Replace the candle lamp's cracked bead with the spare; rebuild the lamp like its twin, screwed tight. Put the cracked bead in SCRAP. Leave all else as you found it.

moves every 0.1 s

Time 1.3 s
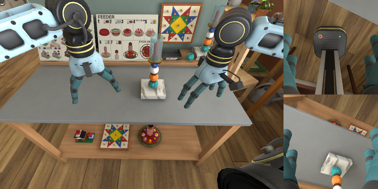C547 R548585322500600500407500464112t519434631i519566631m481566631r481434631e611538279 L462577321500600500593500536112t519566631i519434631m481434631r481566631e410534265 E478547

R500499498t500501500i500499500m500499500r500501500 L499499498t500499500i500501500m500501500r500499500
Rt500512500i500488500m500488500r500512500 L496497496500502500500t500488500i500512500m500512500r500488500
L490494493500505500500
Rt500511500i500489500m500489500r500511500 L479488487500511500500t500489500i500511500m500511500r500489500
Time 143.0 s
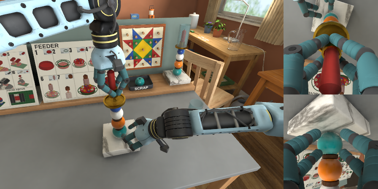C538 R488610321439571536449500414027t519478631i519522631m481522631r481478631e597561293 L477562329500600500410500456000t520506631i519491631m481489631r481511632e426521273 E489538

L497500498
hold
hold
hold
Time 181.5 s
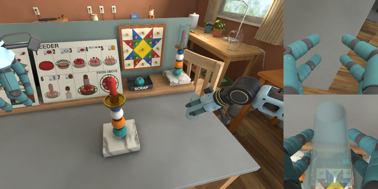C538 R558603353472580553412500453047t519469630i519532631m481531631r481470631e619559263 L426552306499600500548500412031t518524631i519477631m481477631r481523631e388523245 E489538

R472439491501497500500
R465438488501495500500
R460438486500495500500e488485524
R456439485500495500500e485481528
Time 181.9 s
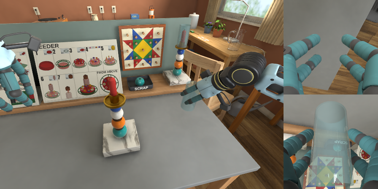C538 R547584350470580552414500449047t519469630i519532631m481531631r481470631e617556267 L426552306499600500548500412031t518524631i519477631m481477631r481523631e388523245 E489538

R455439485500495500500e482477530
R454439485500495500500
R454439485500494500500
R454439485500494500500
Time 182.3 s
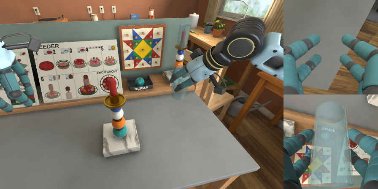C538 R534567346467580550416500445047t519469630i519532631m481531631r481470631e611549277 L426552306499600500548500412031t518524631i519477631m481477631r481523631e388523245 E489538

R454439485500494501500
R454439484500495501500
R453440484500495501500e463465523
R451443483501494500500
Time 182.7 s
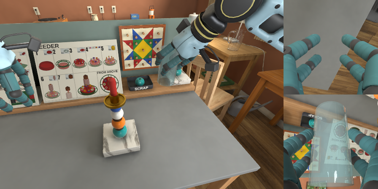C538 R518546341464580547420500440047t519469630i519532631m481531631r481470631e601539287 L426552306499600500548500412031t518524631i519477631m481477631r481523631e388523245 E489538

R447447482501494500500
R442455480501493500500
R437465479501493501500
R433478478501492501500e450475512
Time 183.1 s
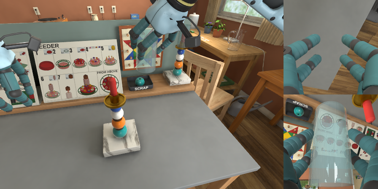C538 R499532336461580545425500434047t519469630i519532631m481531631r481470631e586528292 L426552306499600500548500412031t518524631i519477631m481477631r481523631e388523245 E489538

R432490477500492501500e452480510
R438504479500493501500e459488509
R449516482500494501500e468496509
R466531488e485507509
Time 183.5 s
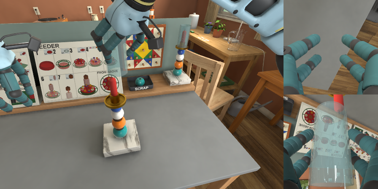C538 R480533330457580542430500429047t519469630i519532631m481531631r481470631e573523296 L426552306500600500548500412031t518524631i519477631m481477631r481523631e388523245 E489538

R483543493e499514509
R495550497e509519508
R500550498
R502540498500499500500
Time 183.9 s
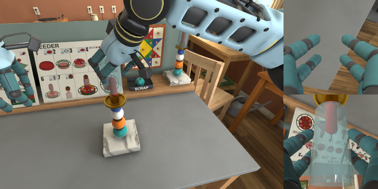C538 R477548329456580542431500428047t519469630i519532631m481531631r481470631e573528298 L426552306500600500548500412031t518524631i519477631m481477631r481523631e388523245 E489538

R501527498
hold
hold
hold
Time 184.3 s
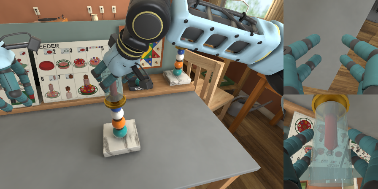C538 R477554329456580541431500427047t519469630i519532631m481531631r481470631e575531299 L426552306500600500548500412031t518524631i519477631m481477631r481523631e388523245 E489538

R501500499
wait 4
R502499498
hold
hold
hold
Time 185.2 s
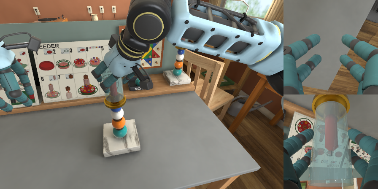C538 R477554329456580541431500427047t519469630i519532631m481531631r481470631e575531299 L426552306500600500548500412031t518524631i519477631m481477631r481523631e388523245 E489538

R501505499
R500510500
R500514500
R501513500
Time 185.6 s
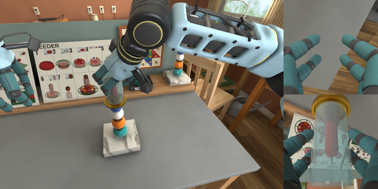C538 R477557329456580541431500427047t519469630i519532631m481531631r481470631e575532299 L426552306500600500548500412031t518524631i519477631m481477631r481523631e388523245 E489538

R501509499
Rt500506499i500490498m500491498r500508498
R501501499500499500500t500502500i500497500m500497500r500503500
R501500499500498500500t500499500i500501500m500501500r500499500
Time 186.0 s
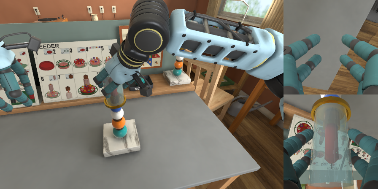C538 R477559329456580541432500427049t519468631i519533631m481531631r481469631e576533300 L426552306500600500548500412031t518524631i519477631m481477631r481523631e388523245 E489538

Rt500497500i500503500m500503500r500497500
R501500499500498500500t500495500i500505500m500505500r500495500
R504499496t500489500i500511500m500511500r500488500
R509498491500500500500t500492500i500508500r500490500
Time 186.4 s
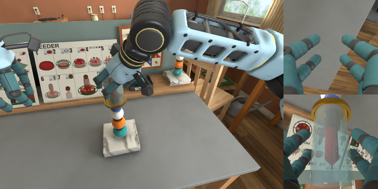C538 R478559329456580540433500426064t519460631i519540631m481539631r481462631e576533300 L426552306500600500548500412031t518524631i519477631m481477631r481523631e388523245 E489538

R519494481500501500500m500506500r500493500
R530491473500502500500
R538489471500503500500e533496483
R543488476499505499500
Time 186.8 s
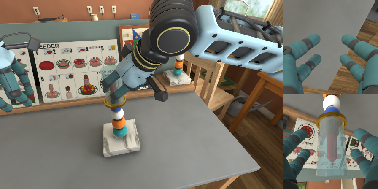C538 R486556321456580542431500427069t519458631i519543631m481542631r481457631e583533297 L426552306500600500548500412031t518524631i519477631m481477631r481523631e388523245 E489538

R551485488497509497500
R559482499496512496500
R567480508495514495500
R569480512494515495500
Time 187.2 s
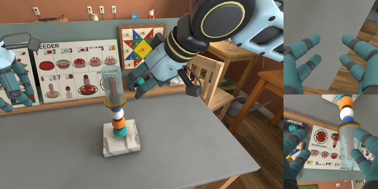C538 R505551321464583543423500436069t519458631i519543631m481542631r481457631e594533290 L426552306500600500548500412031t518524631i519477631m481477631r481523631e388523245 E489538

R563482512494514495500
R552485510495513496500e519502484
R536489507496509497500
R521493503
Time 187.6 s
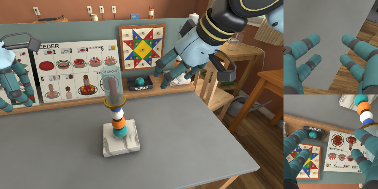C538 R521547324472586543415500447069t519458631i519543631m481542631r481457631e601535284 L426552306500600500548500412031t518524631i519477631m481477631r481523631e388523245 E489538

R510496501
hold
hold
hold
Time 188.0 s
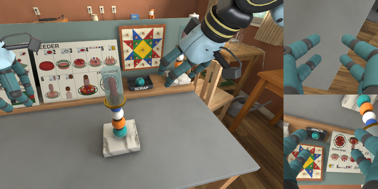C538 R522546325474587542415500447069t519458631i519543631m481542631r481457631e602535284 L426552306500600500548500412031t518524631i519477631m481477631r481523631e388523245 E489538

hold
hold
R500500499
hold
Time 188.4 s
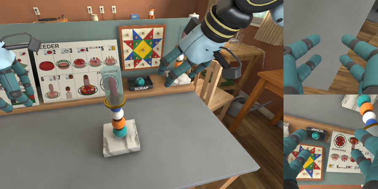C538 R522546325474587543415500448069t519458631i519543631m481542631r481457631e602535284 L426552306500600500548500412031t518524631i519477631m481477631r481523631e388523245 E489538

hold
hold
hold
hold
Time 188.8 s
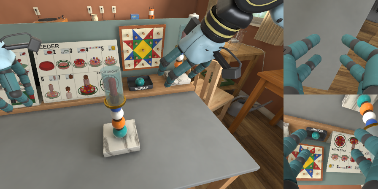C538 R522546325474587543415500448069t519458631i519543631m481542631r481457631e602535284 L426552306500600500548500412031t518524631i519477631m481477631r481523631e388523245 E489538

done
